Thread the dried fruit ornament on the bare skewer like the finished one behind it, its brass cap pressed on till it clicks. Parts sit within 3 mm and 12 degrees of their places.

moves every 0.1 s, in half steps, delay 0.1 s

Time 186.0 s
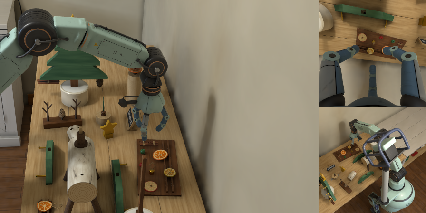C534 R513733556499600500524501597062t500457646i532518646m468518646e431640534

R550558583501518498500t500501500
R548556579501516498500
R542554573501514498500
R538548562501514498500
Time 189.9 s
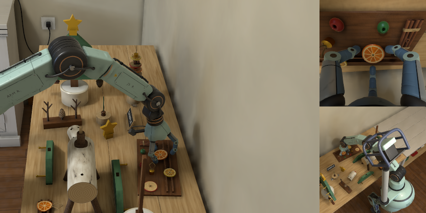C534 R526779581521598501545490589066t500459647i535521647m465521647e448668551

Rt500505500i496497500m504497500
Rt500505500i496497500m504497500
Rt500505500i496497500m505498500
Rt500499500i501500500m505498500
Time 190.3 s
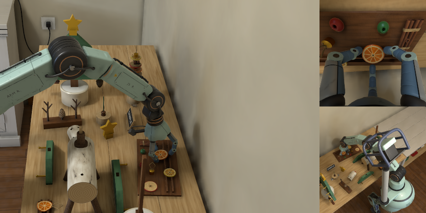C534 R526779581521598501545490589055t500465647i531518647m470517647e448668551

Rt500498500i501500500m505498500
Rt500503499i496498499m503498499
Rt500508499i491495498m506496498
Rt500510498i489494497m507496497
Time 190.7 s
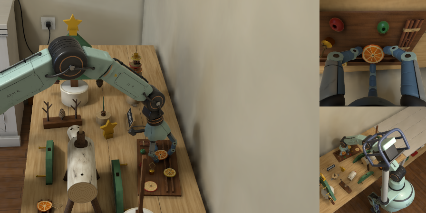C534 R526779581521598501545490589051t500466647i531518647m473516646e448668551

Rt500506499i492495498m506496498
hold
Rt500504499i494497499m505497499
hold
Rt500504499i494497498
hold
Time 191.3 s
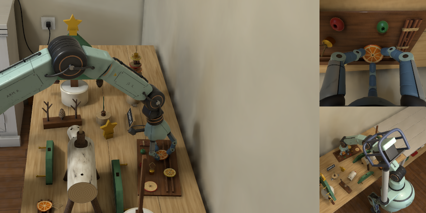C534 R526779581521598501545489589041t500473645i526515646m476514645e448667551

R500504500
R500500500
R497484501
R495468504
R481452521
R463444540501500503500
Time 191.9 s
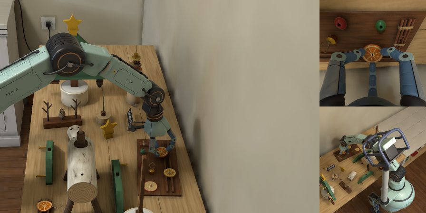C534 R524773582521598501545489589040t500472645i525515645m476514646e445663551

R448444559498500506500
R438452566500500507500
R434458571500500507500
R432462575499500509500
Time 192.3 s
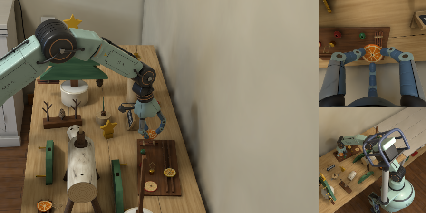C534 R511761596517599501546492589040t500472645i525515645m476514646e437655556

R431464576500500510500
R433466573500500510500
R430464573502500508500
R430464573500500507500
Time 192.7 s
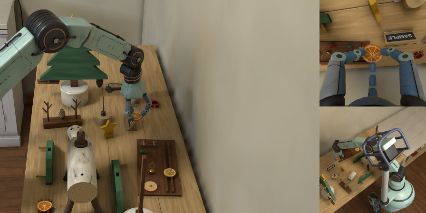C534 R498755610511599500546495589040t500472645i525515645m476514646e432652560

R433466573499500509500
R432466575500500510500
R438470569502500508500
R449478557500498507500
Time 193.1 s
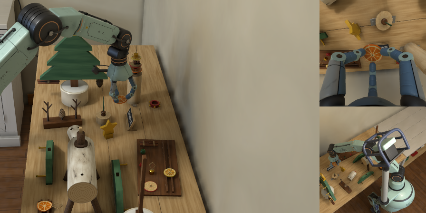C534 R481746628505600500547497588040t500472645i525515645m476514646e425650568

R465490537500498507500
R481500521500500507500
R492504509
R498504503
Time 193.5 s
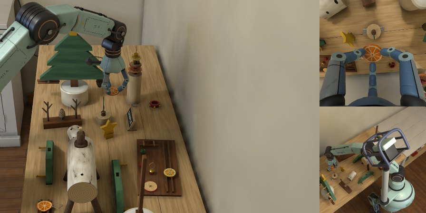C534 R476745634501600500546500589040t500472645i525515645m476514646e424651571

hold
hold
hold
R497502501
R493504500
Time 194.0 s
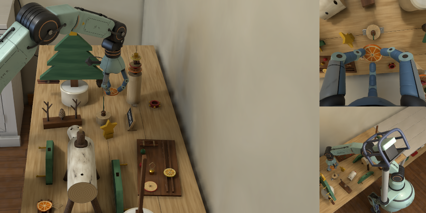C534 R476746634501600500546500589040t500472645i525515645m476514646e424652571

R490506500
R490506500
R490506500
R492504502
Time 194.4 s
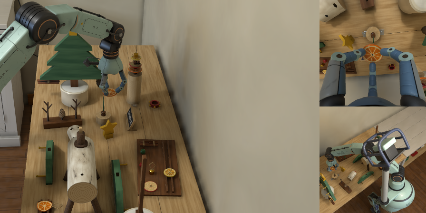C534 R473747634501600500546500589040t500472645i525515645m476514646e423651571

R492506502
R490506500
R490506500
R490506500
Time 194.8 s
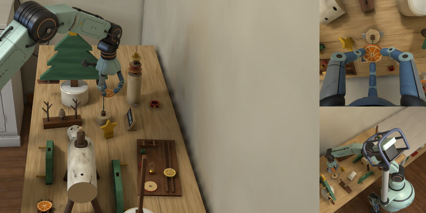C534 R472748634501600500546500589040t500472645i525515645m476514646e422650571

R490506500
R490506500
R490506500
R492504502
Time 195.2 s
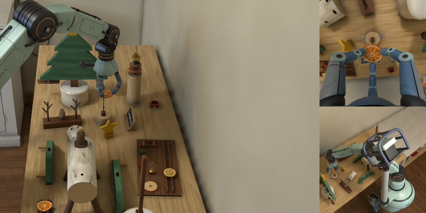C534 R469749634501600500546500589040t500472645i525515645m476514646e422650571

R493506500
R494510501
R497510501
R500510500
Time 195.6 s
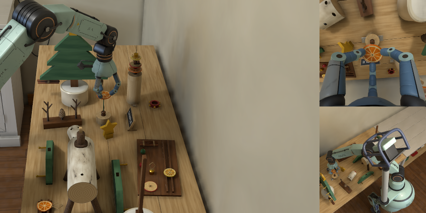C534 R468751634501600500546500589040t500472645i525515645m476514646e421650571

R500512500
R500512500
hold
R500502500
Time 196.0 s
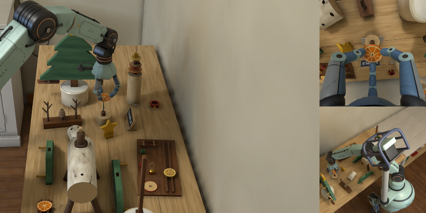C534 R468753634501600500546500589040t500472645i525515645m476514646e422651572

hold
hold
R500514500
R500530500
R500542500
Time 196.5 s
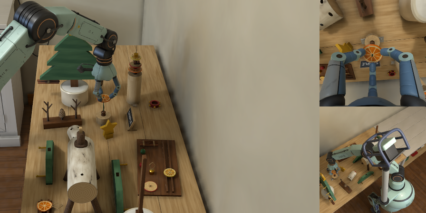C534 R468756634501600500546500589040t500472645i525515645m476514646e422651572

R500544500
R500546500
R500542500
R500532500
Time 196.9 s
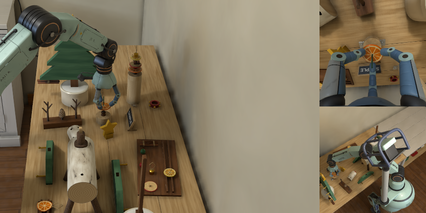C534 R468765634501600500546500589040t500472645i525515645m476514646e424655574

R500518500
R500510500
hold
R500502500
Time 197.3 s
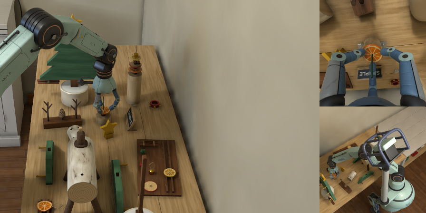C534 R468769634501600500546500589040t500472645i525515645m476514646e425658576

hold
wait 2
Rt500502499i496498499m503498498
R500502500t500496500i502501500m497502500
Rt500489501i509505501m490506501
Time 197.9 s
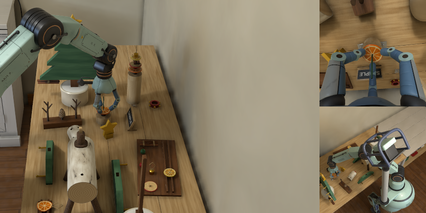C534 R468769634501600500546500589040t500472645i525514645m476513646e425658576

R500500500t500487501i511506501m488507501
R500496500t500490501m490506501
R501490498
R508480496
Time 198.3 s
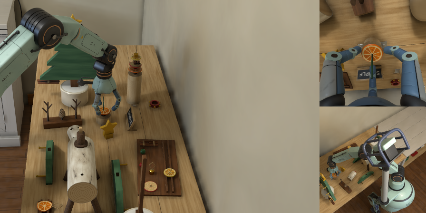C534 R468769634501600500546500589063t500460646i534519646m466519646e425658576

R516468491
R535458480
R558452469500498500500
R573448460
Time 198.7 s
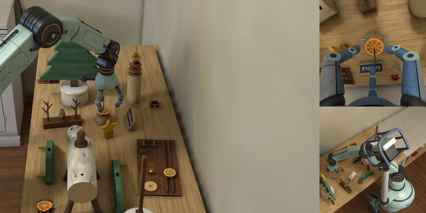C534 R474761631501600500546500589067t500459646i536520646m464521646e426655572

R577452451500496500500
R575466437500496500500
R568480423500496500500
R557498413500496500500
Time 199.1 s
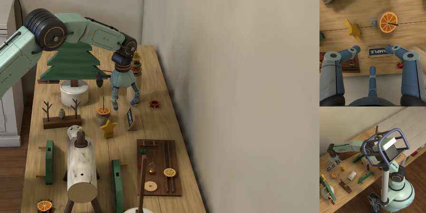C534 R490753619500600500543500590067t500459646i536520646m464521646e432654564

R546512408498496499500
R536524406498496499500
R531530402500496500500
R528532403500496500500
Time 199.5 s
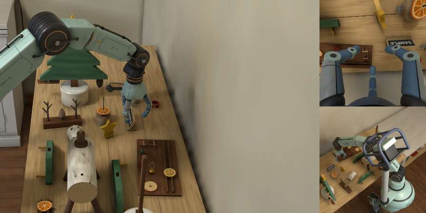C534 R499756599500600500541499591067t500459646i536520646m464521646e435652555

R528534403498496499500
R527536404498496499500
R527536404500496500500
R523532417500496500500
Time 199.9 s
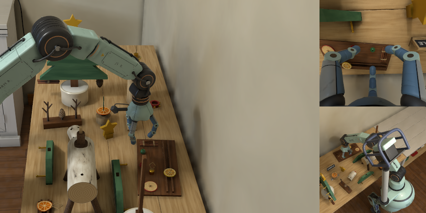C534 R505763578500600501538499593067t500459646i536520646m464521646e440652546

R516530434497496501500
R511524456497496501500
R507516478
R503508492
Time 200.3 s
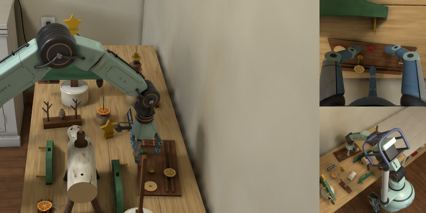C534 R508769566500600500535500594067t500459646i536520646m464521646e442654542

R501506498
hold
R499500502500498500500
hold
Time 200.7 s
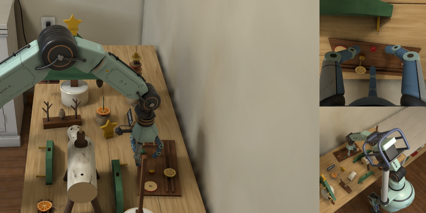C534 R509770565500600500535500594067t500459646i536520646m464521646e443655542

hold
R502508501t500506500i495498500m505497500
R502516501t500512500i490495500m510494500
R501526503t500512500i490494500m510494500
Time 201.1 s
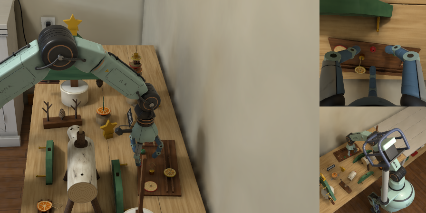C534 R509771565500600500534500594062t500461647i534520646m466520646e444656542

R501532503t500512500i490494500m510494500
R499532502t500502500i496497500m504498500
R500528500t500504499i496497499m505497499
R500518500t500504500i497498500m504498500
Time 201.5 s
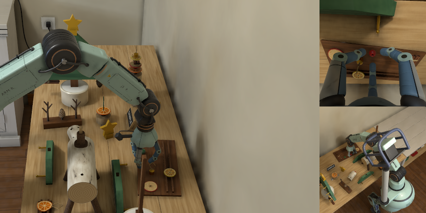C534 R509777565500600500534500594039t500473647i524514646m476514647e445659543

R500512500m504498500
Ri497499501
R500502500t500502499i498499499m503498499
Rt500505498i493496497m507496497
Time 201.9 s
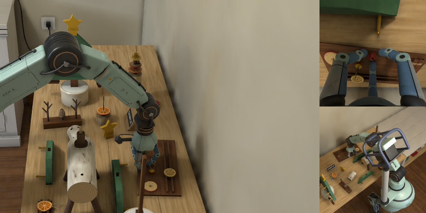C534 R509780565500600500534500594031t500477647i521512646m480512646e446661543

Rt500502499i498499499m502499499
Rt500502501i498499501m502499501
Rt500502501
R500502500i499499501m502499501
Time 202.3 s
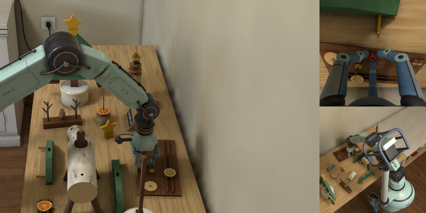C534 R509780565500600500534500594024t500480645i518510645m483510645e446661543

Rt500504501i497498501m503498501
Rt500504500i496498500m504498500
Rt500504500i496498500m504498500
Rt500501500i498499500
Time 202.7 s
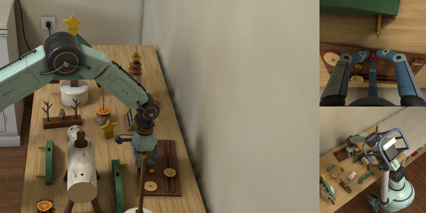C534 R509780565500600500534500594018t500484647i515509647m485508647e446661544

Rt500503499i496497498m505497498
Rt500507496i491495495m509495495
Rt500509495i488493493m511493493
R500498500i489494494
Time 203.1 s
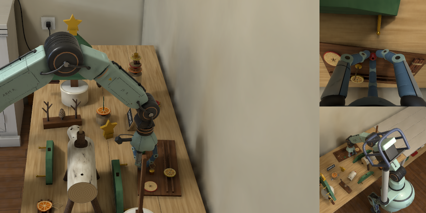C534 R509780565500600500534500594016t500485647i515508647m487508647e446661544

R499492502
R497480508m509494495
R494466520
R485454543
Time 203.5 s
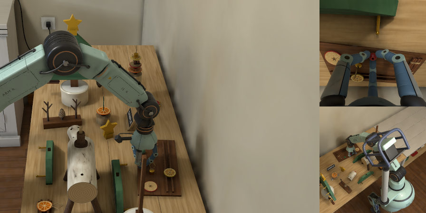C534 R509778566500600500534500594015t500485646i514508646m487508646e446659544

R476446566
R470446583
R467446591
R464448592
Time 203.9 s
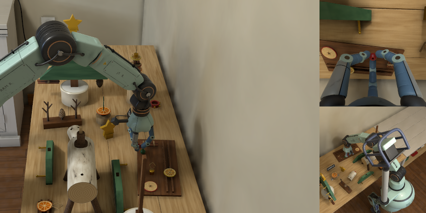C534 R504767579500600500534500594015t500485646i514508646m487508646e440654548

R460450594
R457456592
R449460591
R443466590
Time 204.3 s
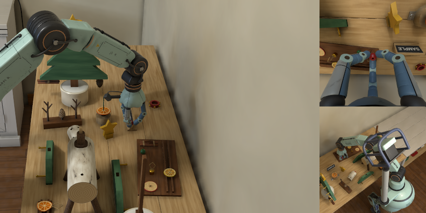C534 R495756599500600499534500594015t500485646i514508646m487508646e433650556

R438470591
R434476586
R431480583
R434486576502502501500
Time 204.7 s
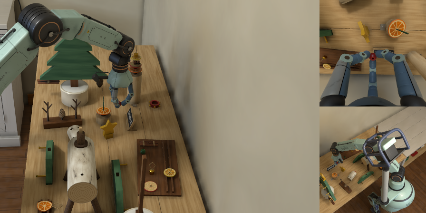C534 R480749621500600499534501594015t500485646i514508646m487508646e425648566

R442492567
R462500544
R477506526
R490506510
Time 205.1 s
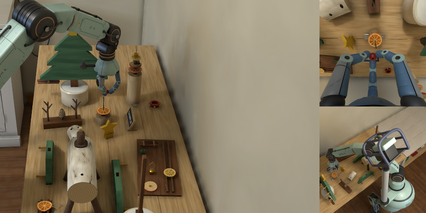C534 R470748633500600500535500594015t500485646i514508646m487508646e421649570

hold
R500502500
Ri491493495m509493495
hold
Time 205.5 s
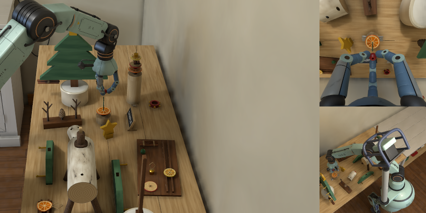C534 R469749634500600500535500594015t500485646i514508646m487508646e421649571

hold
R500502500
R498506499
R497508498
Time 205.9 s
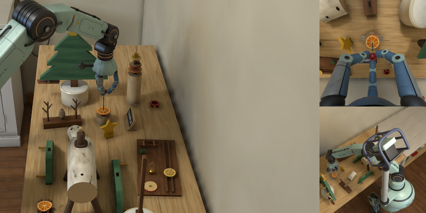C534 R468749634500600500535500594015t500485646i514507646m487507646e421649571

R497508498
R498510499
R498510499
R498510499
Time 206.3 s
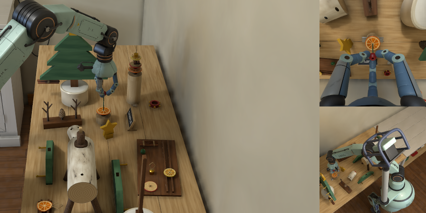C534 R468751634500600500535500594015t500485646i514507646m487507646e421649571

R500510500
R500510500
R500510500
R500508500
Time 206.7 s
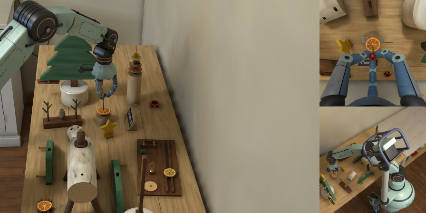C534 R468754634500600500535500594015t500485646i514507646m487507646e422650571

hold
Ri490494495m508493495
hold
hold
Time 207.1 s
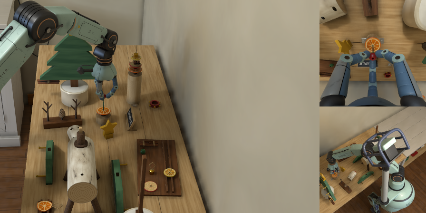C534 R468754634500600500535500594015t500485646i514508646m487507646e422651572

R500516500
R500536500
R500548500
R500552500
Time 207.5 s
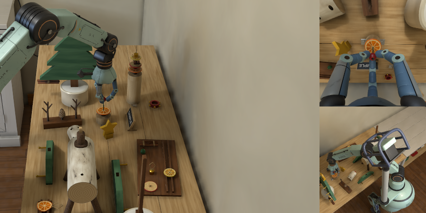C534 R468759634500600500535500594015t500485646i514508646m487507646e423652573

R500546500
R500534500
R500520500
hold
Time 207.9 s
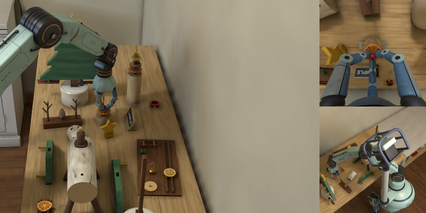C534 R468768634500600500535500594015t500485646i514508646m487507646e425657575

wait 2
Rt500505498i495497498m504497498
R500502500t500499500i499500500m501500500
Rt500498500i502501500m498501500
Rt500496500i504502500m497502500
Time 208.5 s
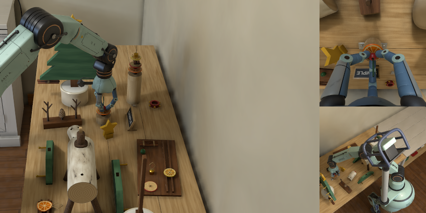C534 R468768634500600500535500594016t500484646i514508646m486507646e425657575

R500496500t500490500i509505500m490506500
R500490500t500478500i519511500m481512500
R501476498t500481500i516509500m483510500
R503460492t500488500i511507500
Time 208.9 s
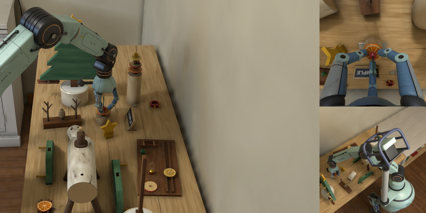C534 R468768634500600500535500594037t500473647i523513647m478513647e425657575

R507446468
R512438443500502500500
R520440421500504500500
R523446409500506500500
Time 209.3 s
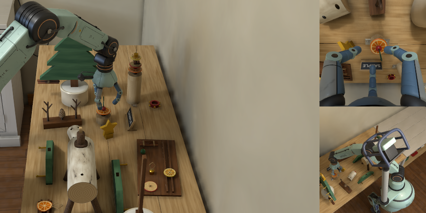C534 R469757627500600500535500594062t500461647i533519647m466519646e423649568

R528458405500506500500
R532468403497506501500
R540482399497506501500
R545494402500506500500
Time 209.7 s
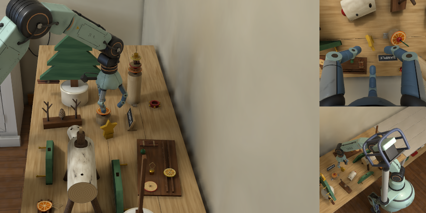C534 R477747604500600501540499592062t500461647i534520647m466519646e421638552

R552506402500508500500
R556516405497508501500
R558526409497506501500
R559528410498506499500
